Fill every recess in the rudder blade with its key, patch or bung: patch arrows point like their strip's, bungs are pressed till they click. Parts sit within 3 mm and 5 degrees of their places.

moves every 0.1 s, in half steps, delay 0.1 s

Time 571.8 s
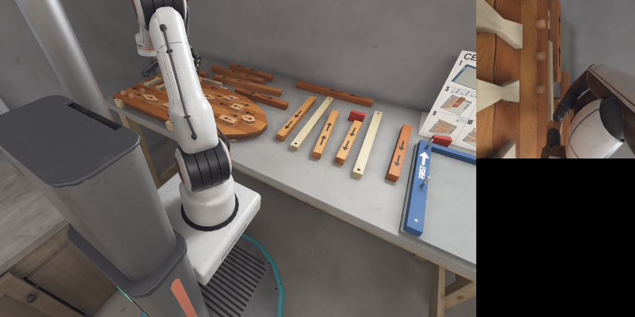C544 R452622512564576508488500599006t524546655i525582657m509564589r486560580l469560573e458524391

R503494501497500521500
R502496499499500520500
R503496498499500520500
R503496498499500520500
R504496500499500520500
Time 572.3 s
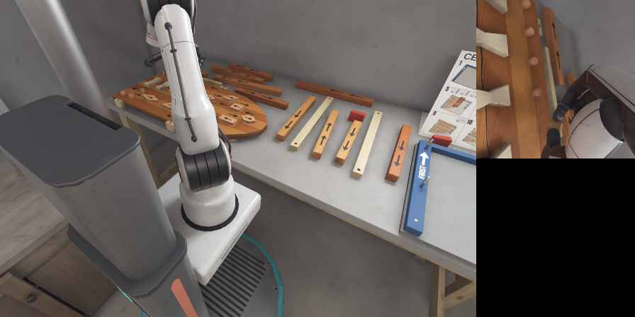C544 R451622512548587506488500599006t524546655i525582657m509564589r486561580l469560573e463521388

R503496498497500521500
R503496498497500521500
R503496498499500520500
R504496500499500520500
R504496500499500520500
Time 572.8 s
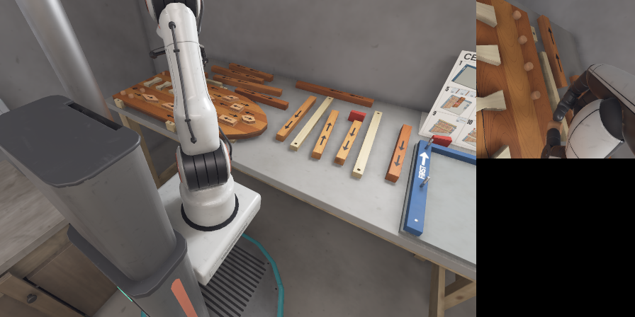C544 R451622512533594504488500599006t524546655i525582657m509564589r486561580l469560573e467520385

R504496500497500521500
R503496498497500521500
R504496500499500520500
R503496498499500520500
R505496497497502521500
